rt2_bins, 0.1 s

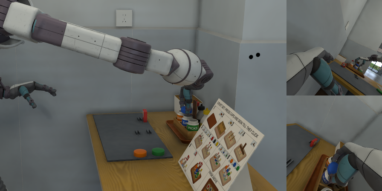R 816 -425 128, 9 12 -99, 60 79 15, 45, tips 21 24 153, 34 88 154, 9 91 154. L 372 115 136, 35 -85 -38, -92 -25 -29, 119, tips 21 14 152, 30 -130 154, 6 -130 154. Base. Camera -662 -1641 672, 68 69 -25, 72 -69 2

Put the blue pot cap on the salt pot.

0 128 126 125 128 128 128 190 128 128 128 128 128 128 128 128 128 128 128 128 128 128 128 0 128 128 128 128 128 128 128 128 128 128 128 128
